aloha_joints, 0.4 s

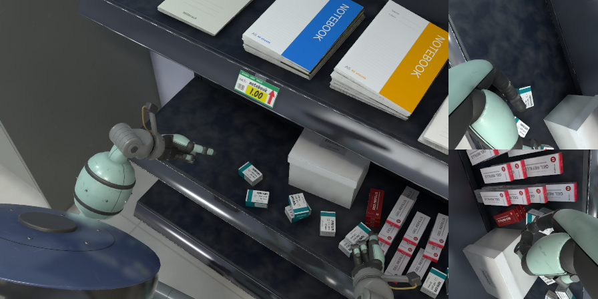R joints -1 13 17 124 -134 69 -47, 534 -279 184, 81 58 13, 27 -16 -95, 0, tips 33 78 95, 29 109 122, 6 40 64, -10 38 59. L joints 21 12 -8 120 32 -93 113, 558 118 207, 38 -87 -33, -47 -49 74, 26, tips 15 -19 124, 15 -75 125, 6 -44 74, -10 -41 66. Torso joints 56. Camera -107 -348 1250, 52 33 -79, 47 -88 -6
[0.366, 0.217, -0.134, 2.091, 0.560, -1.619, 1.973, 0.27, 0.015, -0.019, 0.124, 0.015, -0.075, 0.125, 0.006, -0.044, 0.074, -0.010, -0.041, 0.066, -0.024, 0.230, 0.300, 2.156, -2.335, 1.211, -0.820, 0.00, 0.033, 0.078, 0.095, 0.029, 0.109, 0.122, 0.006, 0.040, 0.064, -0.010, 0.038, 0.059, 0.056]

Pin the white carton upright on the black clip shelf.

[0.473, 0.207, -0.320, 1.952, 0.544, -1.589, 2.374, 0.29, 0.015, -0.018, 0.124, 0.015, -0.076, 0.126, 0.006, -0.044, 0.074, -0.010, -0.041, 0.066, 0.003, 0.222, 0.168, 2.105, -2.442, 1.123, -0.249, 0.00, 0.033, 0.079, 0.095, 0.029, 0.109, 0.122, 0.006, 0.040, 0.064, -0.010, 0.038, 0.059, 0.056]
